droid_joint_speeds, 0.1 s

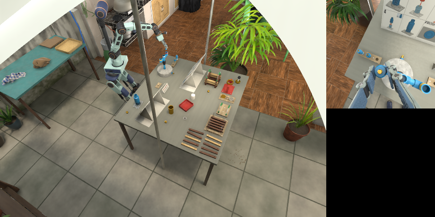R joints 12 24 41 89 -22 50 15, 607 194 349, 38 14 -91, 32 -95 -1, 28. Torso joints 361. Base. Camera 993 -1713 1638, -16 60 -79, 98 17 -7

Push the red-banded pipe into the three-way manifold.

[0.04, -0.03, 0.01, 0.04, 0.03, -0.02, -0.03, 0.82, 0.000, 0.000, 0.000, 0.00]
